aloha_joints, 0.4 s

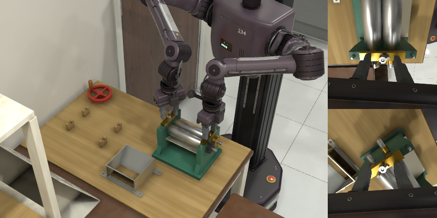R joints 122 10 -118 95 -65 29 101, 477 -17 189, 0 0 -100, -95 32 0, 43. L joints 126 36 -122 114 -70 22 -100, 441 156 190, 0 0 -100, -99 -10 0, 43. Torso joints 671. Base. Camera 1427 916 1432, -52 -52 -67, -71 70 0
[2.203, 0.636, -2.128, 1.994, -1.224, 0.384, -1.753, 0.39, 2.123, 0.175, -2.068, 1.649, -1.141, 0.509, 1.770, 0.39, 0.671, 0.000, 0.000, 0.000]

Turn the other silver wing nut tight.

[2.154, 0.656, -2.066, 1.986, -1.278, 0.362, -0.873, 0.39, 2.236, 0.116, -2.207, 1.678, -0.965, 0.597, 0.960, 0.39, 0.670, 0.000, 0.000, 0.000]
